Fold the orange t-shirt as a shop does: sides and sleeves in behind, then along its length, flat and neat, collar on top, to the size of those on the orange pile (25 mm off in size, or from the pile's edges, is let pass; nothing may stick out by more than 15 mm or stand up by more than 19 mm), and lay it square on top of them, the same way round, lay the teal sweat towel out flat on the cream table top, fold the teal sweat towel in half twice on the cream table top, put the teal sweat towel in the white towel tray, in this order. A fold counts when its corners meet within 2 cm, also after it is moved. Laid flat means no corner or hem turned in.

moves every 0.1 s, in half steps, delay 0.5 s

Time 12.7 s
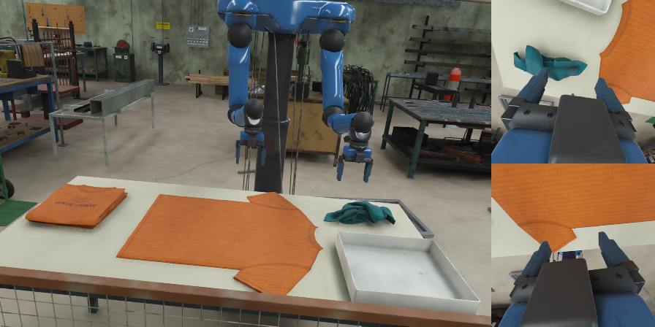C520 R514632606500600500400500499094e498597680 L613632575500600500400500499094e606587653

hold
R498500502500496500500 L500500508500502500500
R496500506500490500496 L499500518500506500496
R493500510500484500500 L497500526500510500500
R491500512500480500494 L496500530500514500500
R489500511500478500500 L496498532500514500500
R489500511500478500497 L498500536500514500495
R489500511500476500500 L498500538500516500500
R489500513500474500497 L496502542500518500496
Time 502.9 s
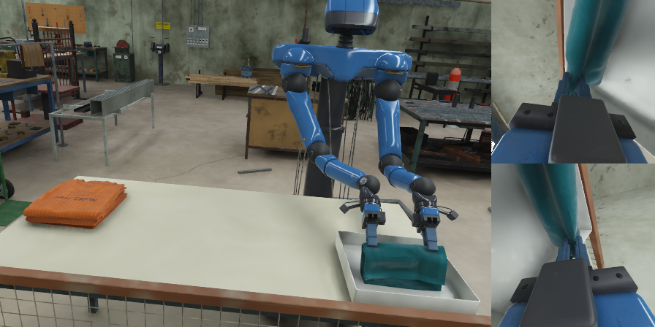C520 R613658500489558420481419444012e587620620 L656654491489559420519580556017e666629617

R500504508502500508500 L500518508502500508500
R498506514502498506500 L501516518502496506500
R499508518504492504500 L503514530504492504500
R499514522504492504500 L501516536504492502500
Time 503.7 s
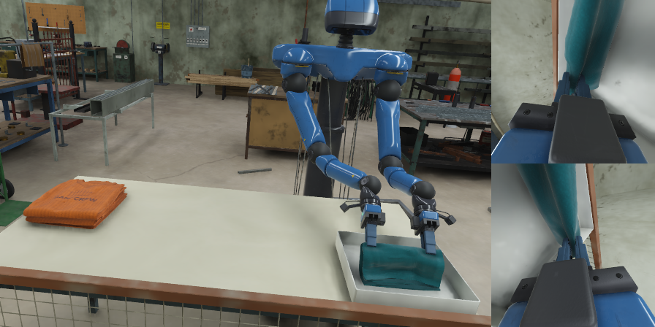C520 R612660503487560421489420441012e587622622 L656660495487560421511580559017e667632621

hold
hold
hold
L500500502500500500510
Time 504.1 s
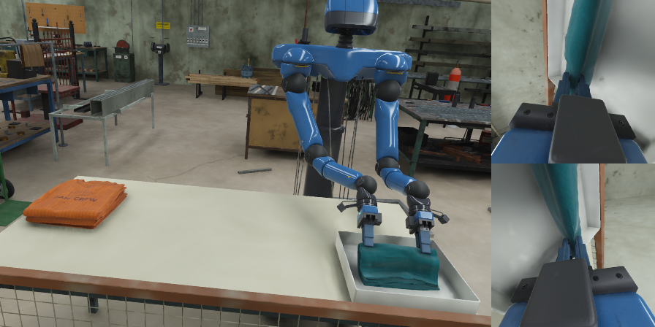C520 R612664508489563423492422437012e586625626 L656664502489563423509577563017e667635626

hold
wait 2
L500498500500500500509
L500494496
L500492494500500500510
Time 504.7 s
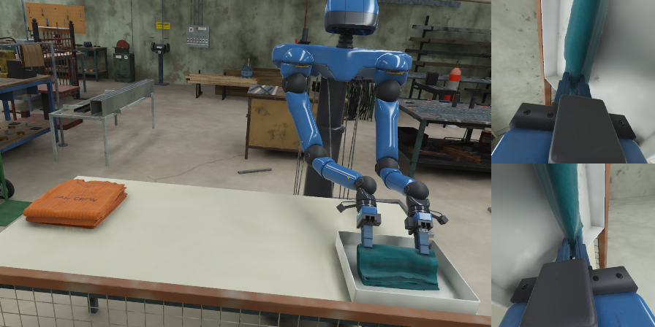C520 R612665508489564424491423437012e586626626 L657665502489564424509577564017e667635626

L500492494
L498492494
L498490494
L498490494
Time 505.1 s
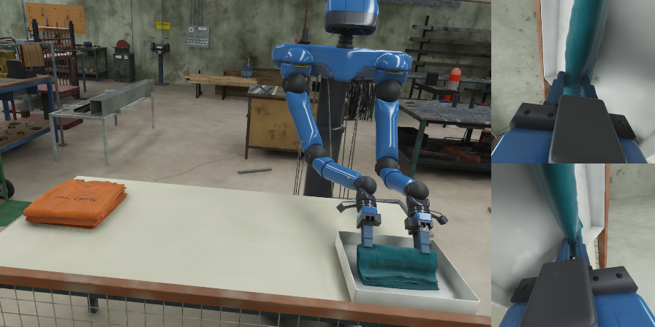C520 R612665508489564424491423437012e586626626 L657665502489564424509577564036e667635626

L500494496
hold
hold
hold
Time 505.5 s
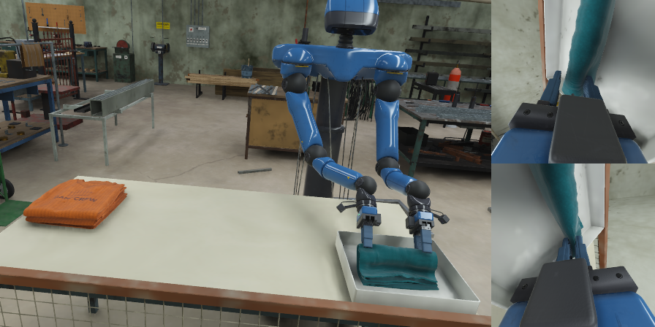C520 R612665508489564424491423437012e586626626 L656663501489564424509577564046e667634624

L500496502500500500503
L500480514
L503466522500500502505
L503470518506502508500
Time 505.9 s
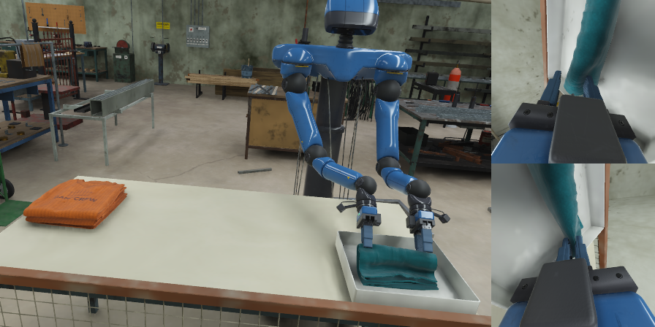C520 R612665508489564424491423437012e586626626 L656662500489564424509577564046e667634624

L504482510510502514506
L504490504515502518500
L502494502519504521500
L504494502521506523500
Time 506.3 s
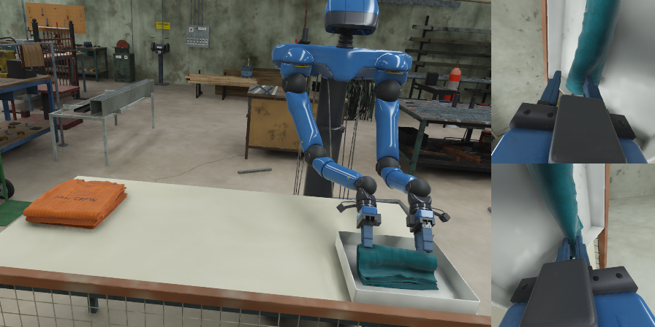C520 R612665508489564424491423437012e586626626 L656660502489564424509576564046e667635626

L504494502521506525504
L504494502521504527500
L504494500521504527500
L506496496523506525500
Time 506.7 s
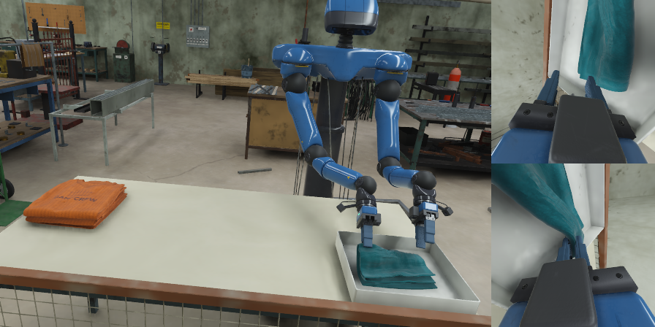C520 R612665508489564424491423437012e586626626 L657656504480569430501571570053e669632622

L508496494523506525503
L506496492521504525500
L506496492519504523500
L506496490517504522500
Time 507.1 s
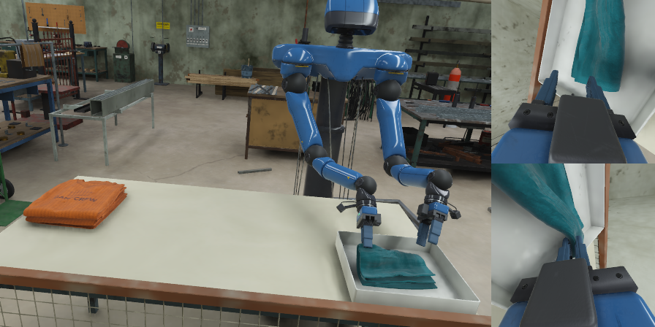C520 R612665508489564424491423437012e586626626 L658655504464574443491559581057e674627615

L508496488515502518503
L506498488512502516500
L506498490510502514500
L502496496506502508500
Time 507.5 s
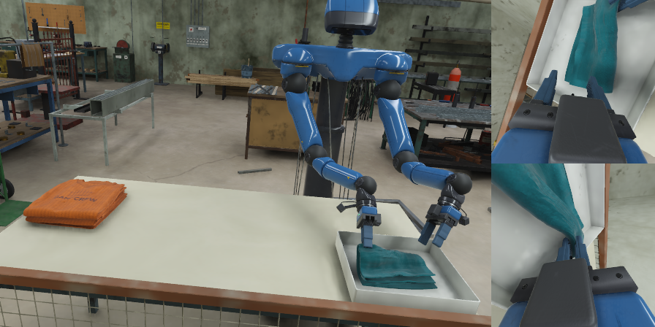C520 R612665508489564424491423437012e586626626 L659654502447573457485542590060e679617605

L500498500
hold
hold
L498504508502498492497
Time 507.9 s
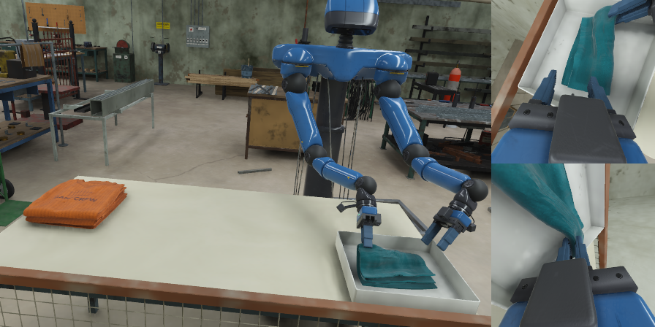C520 R612665508489564424491423437012e586626626 L661654500437569466482530594063e684606597

L495512518504496484496
L493516524505496478500
L491518528507496474500
L491520532509496470496
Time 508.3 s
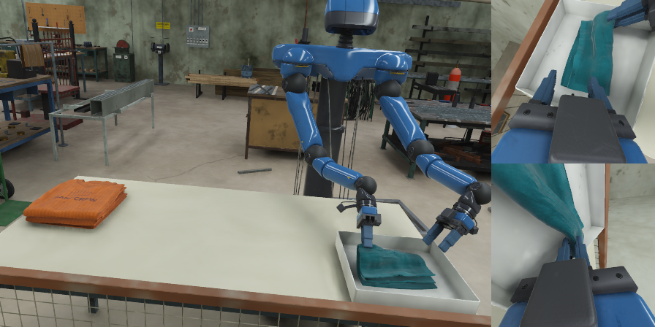C520 R612665508489564424491423437012e586626626 L661654499435569467482528594063e684604597

L491522534509496468500
L491522536509496468496
L491524538509494466500
L491522536507494466496
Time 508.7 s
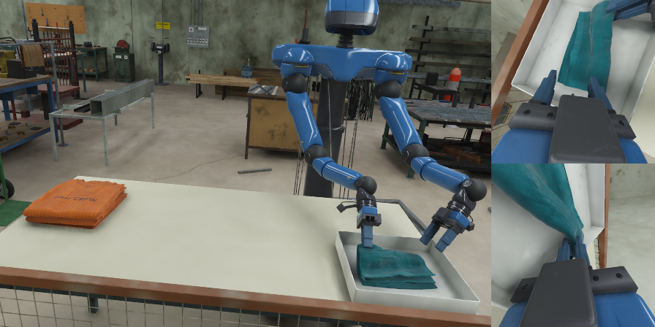C520 R613665508489564424491423437012e586626626 L660656503445577468483527595059e679613602

L491520536507496468500
L493518534509496470496
L495516530507496474500
L495514526505496478496
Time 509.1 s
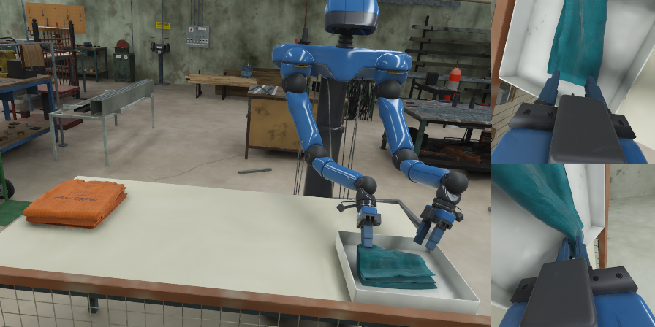C520 R612665508489564424491423437012e586626626 L658661511467590472486524596051e672620607

L495512520505496482500
L496524514504498488497
L498538508
L500538504
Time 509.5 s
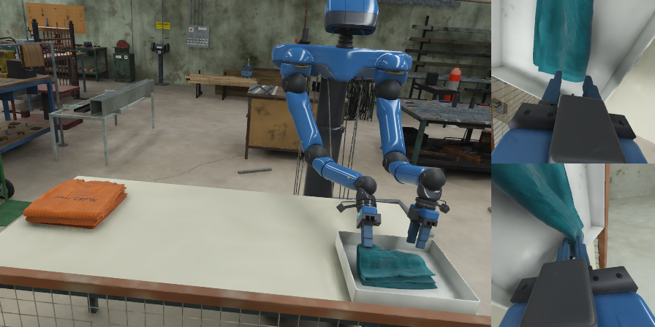C520 R612665508489564424491423437012e586626626 L656665518488596476488522597043e667623610

L500528500
L500514500
hold
hold
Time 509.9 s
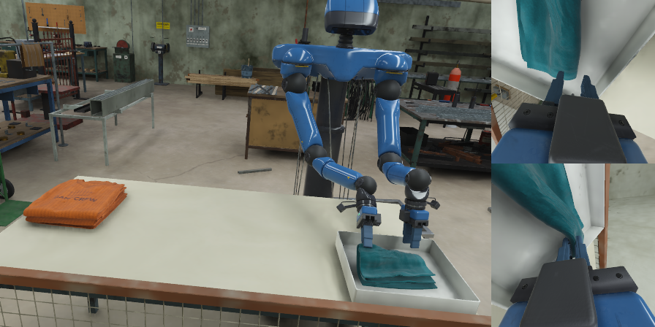C520 R612665508489564424491423437012e586626626 L655669522502598479488521597036e663625613

hold
hold
L502508498
L502516496
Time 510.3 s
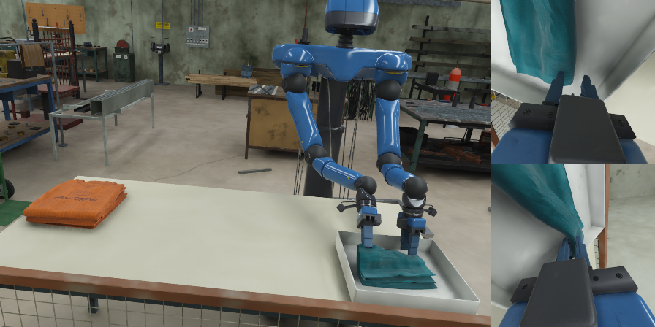C520 R613665508489564424491423437012e586626626 L655676523502598479488521597036e663626614

L500516496498500500500
L500514496496500500500
L500512498496500500500
L500510498496500500500
hold
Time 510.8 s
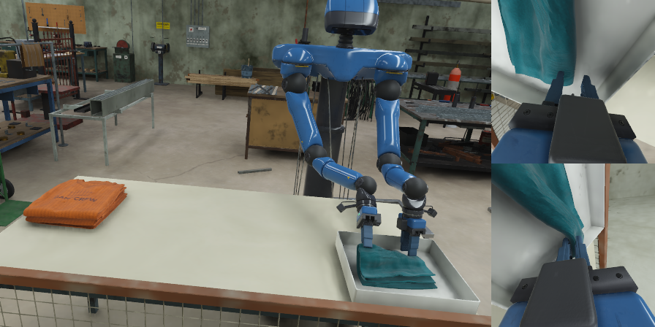C520 R612665508489564424491423437012e586626626 L656677522502598479488521597036e663626614

hold
hold
L500502502496500498495
L500504500492500498500
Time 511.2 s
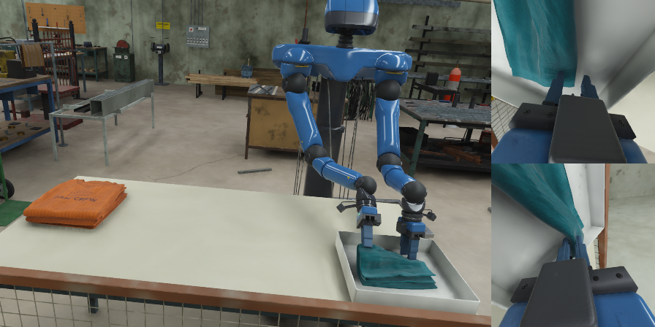C520 R612665508489564424491423437012e586626626 L656680522502597477488523597036e663626614

L500504498490500498500
L500502496488500498496
L502500496488500498500
L502500494490500500496
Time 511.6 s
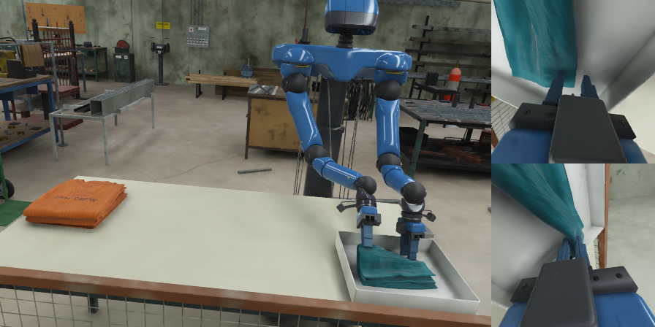C520 R612665508489564424491423437012e586626626 L656680521503597475488525596036e663627616

L500502494494500500500
L500500494496500498496
L502498494
L502498494498500500496
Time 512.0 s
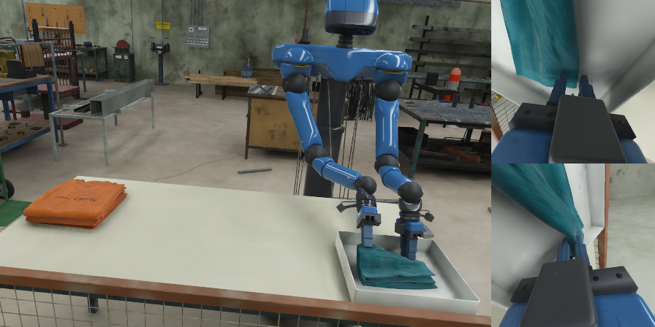C520 R612665508489564424491423437012e586626626 L656680521504594467489534594028e663630619

L500498494
L500500496500500500496
hold
L500500500500500500497
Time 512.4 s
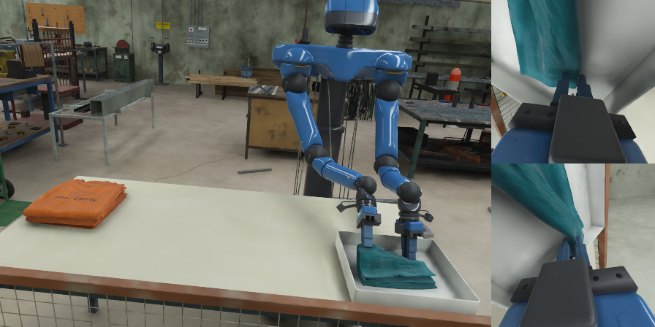C520 R612665508489564424491423437012e586626626 L656680519504593463489537592020e663631620

L500500500
L500500500500500500497
L500498500
R500500500500498500500 L502490498498502500500
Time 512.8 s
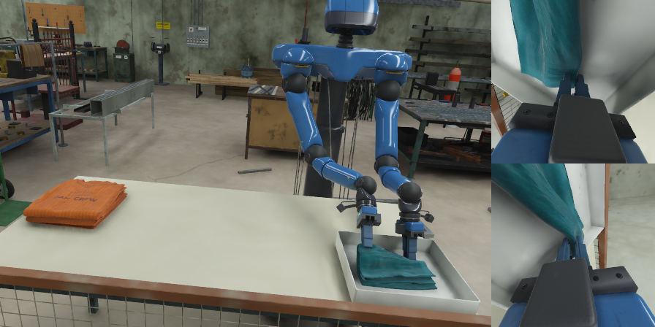C520 R612665508489564424491423437012e586626626 L656680519504593463489537592013e663631620

R500500500500496500500 L504482496496504500500
R500498500500496500500 L508472494492504498497
R500496500500496500500 L510462492488504498500
R500496500500496500500 L510456488482506499500
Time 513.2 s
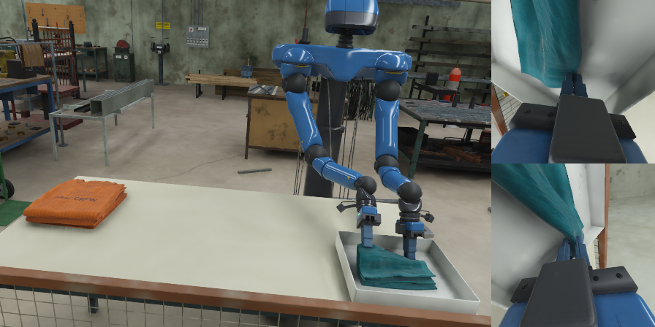C520 R612665508489564424491423437012e586626626 L656680519504593463489538592006e663631620

R500494500500496500500 L509456482478508499500
R500490500500496500500 L507454478476508499500
R498488498500496500500 L507452474474510499505
R498484494 L505454472472510499500
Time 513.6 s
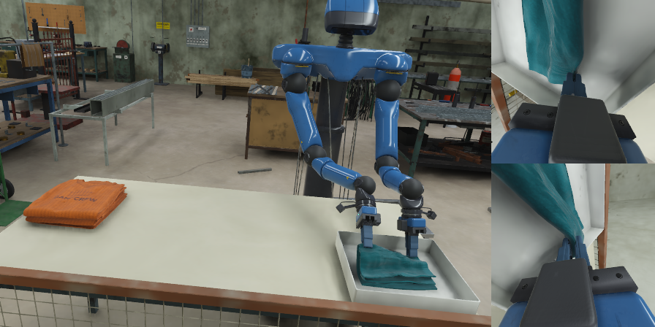C520 R613665508491564424493423436012e585626626 L657674517503590457492543590004e664632621

R500482490 L503458472474508499500
R500486494 L502474484484504500500
R500494498 L500492496494502500500
hold
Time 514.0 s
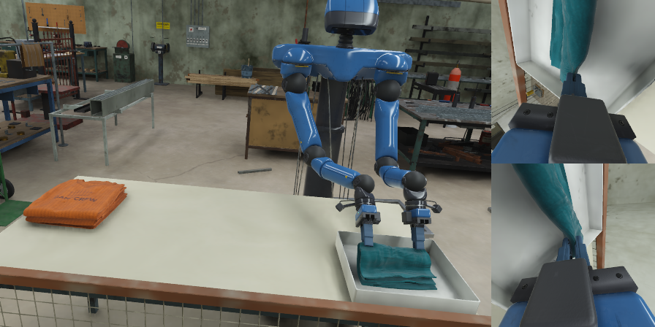C520 R613663508494564423495423436012e585627627 L659664512501581442498558581004e665634624

hold
hold
hold
R500484492 L502480486494506500500
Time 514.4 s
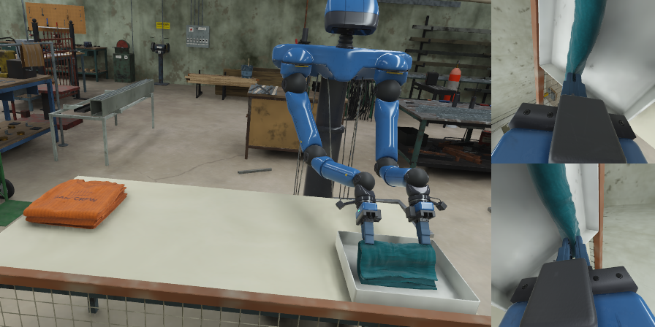C520 R612660507494564423495423436012e585626625 L660658509498573432501568573004e666635626

R500470484 L501460472488510500500
R499460478 L499452466488508502500
R497460474498498502500 L497452464490504502500
R497456470494498502500 L499452462490500500500
R497456468494500500500 L497454460490500500500
R497458462496500500500 L497456458490500500500
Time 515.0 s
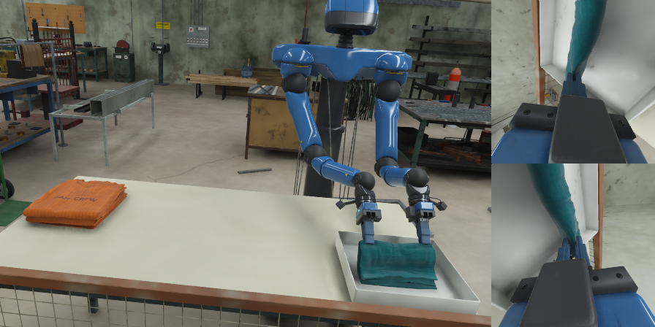C520 R612658505494564423495423437012e585624624 L660656506496571430503570571004e666634624

R497462456496500500500 L497462454490500500500
R497474454494500500500 L497474450492500500500
R497486450494500500500 L496486448494500500500
R497498452496500500500 L497496450494500500500
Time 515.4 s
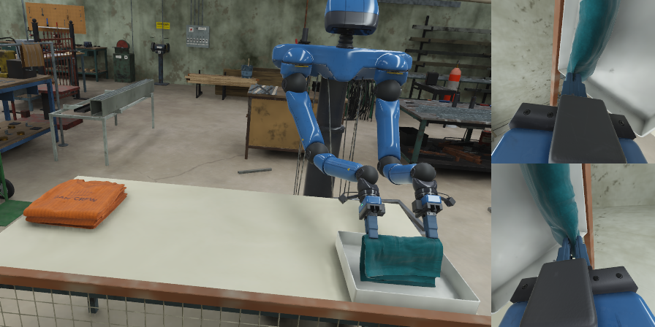C520 R612650500494562422496422438012e586620620 L659647499494567426504575566004e666631619

R497502458496500500500 L497502458
R497502476 L497502476496500500500
hold
hold
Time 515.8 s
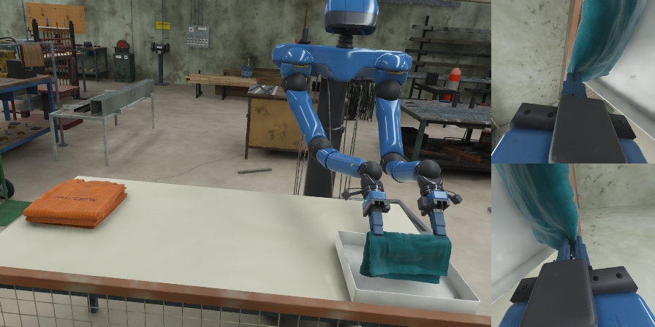C520 R611643489494559420496419441012e587609610 L658639487494561421504579561004e666623610

hold
hold
hold
hold
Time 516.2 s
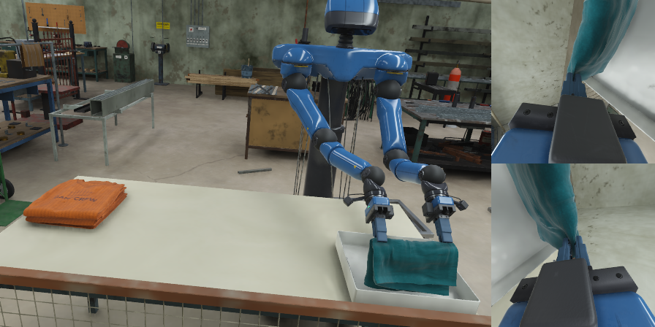C520 R611643482494557418496418443012e588600605 L658639480494559420504581559004e666618606

hold
hold
hold
hold
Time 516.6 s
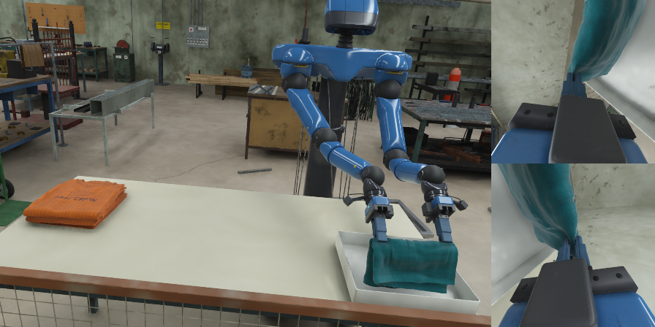C520 R611643482494557418496418443012e588600605 L658639480494559419504581559004e666619606

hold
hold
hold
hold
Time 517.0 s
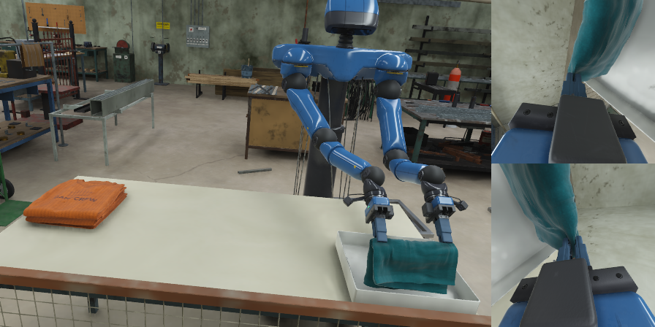C520 R611643482494557418496418443012e588600605 L658639480494559419504581559004e666619606

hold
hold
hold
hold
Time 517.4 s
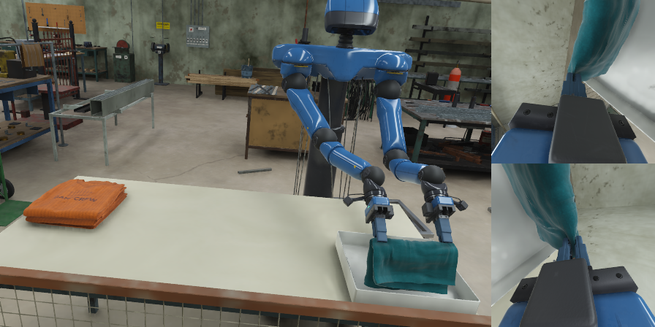C520 R611643482494557418496418443012e588601605 L658639480494559419504581559004e666619606

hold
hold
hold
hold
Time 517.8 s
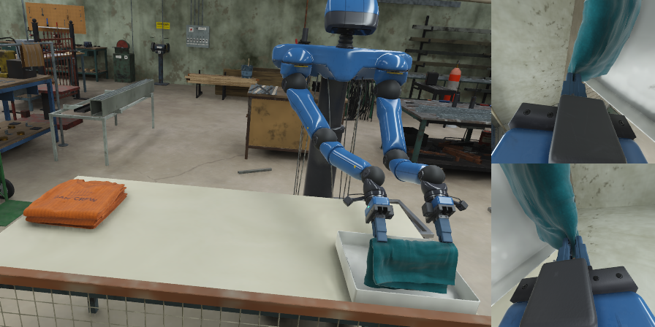C520 R611643482494557418496418443012e588601605 L658639480494559419504581559004e666619606

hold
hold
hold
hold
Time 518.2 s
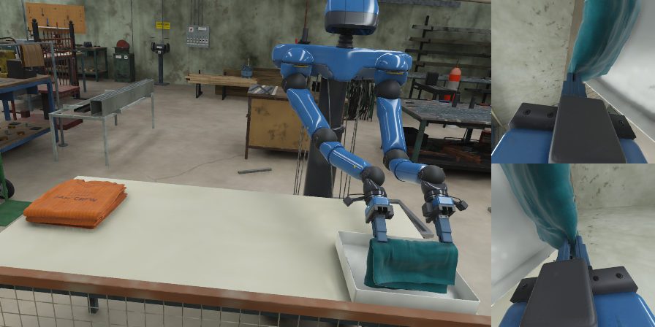C520 R611643482494557418496418443012e588601605 L658639480494559419504581559004e666619606

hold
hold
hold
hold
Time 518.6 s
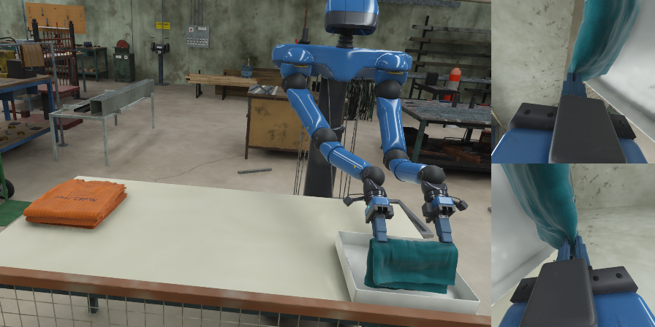C520 R611643482494557418496418443012e588601605 L658639480494559419504581559004e666619606

R500510500 L500510500
R500520504 L500522504
R503524524 L503524524
R503522546 L503520544
R504516556 L504514556502500500500
R504510556502500500500 L504512558504500500500
R504514556504500500500 L504514556504500500500
R504520554506500500500 L504520554504500500500
